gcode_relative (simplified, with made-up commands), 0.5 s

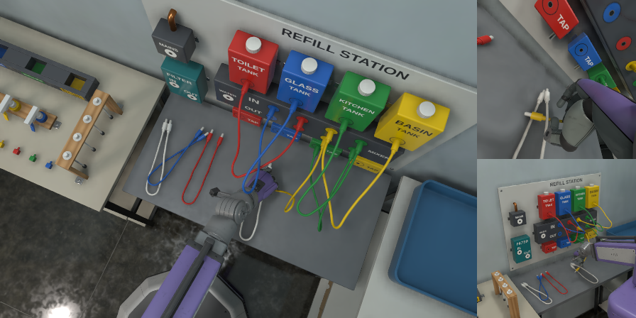R 617 -190 803, 4 -23 -97, 93 -34 12, 7, tips 17 29 104, 18 66 105, 7 36 86, -8 31 78, -18 32 70. Base. Camera 377 -174 2017, 25 6 -97, 23 -97 -1

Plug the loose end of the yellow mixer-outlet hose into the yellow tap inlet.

G91 G1 X-1.3 Y13.0 Z-23.3 A13.4 B3.5 C15.1 S6.9
